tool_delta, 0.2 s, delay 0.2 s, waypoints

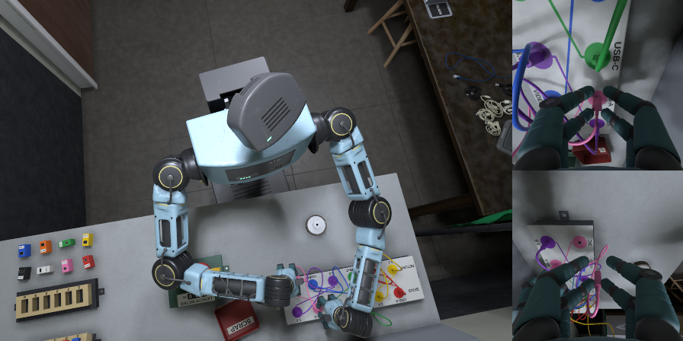R 117 1050 -95, 26 96 4, -18 0 98, 23, tips 18 -19 131, 19 19 131, -19 11 130, -19 -11 130. L 240 1130 -202, -17 99 -3, 17 0 -98, 11, tips 19 15 130, 19 -12 130, -19 -13 130, -19 13 130. Base. Camera 1209, 0 97 25, 100 0 0

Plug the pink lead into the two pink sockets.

R518463533502500500499t500500500i500500500m500484492r500515492 L502500490500500499524t500510501i500486501m500485501r500514501 B500500500
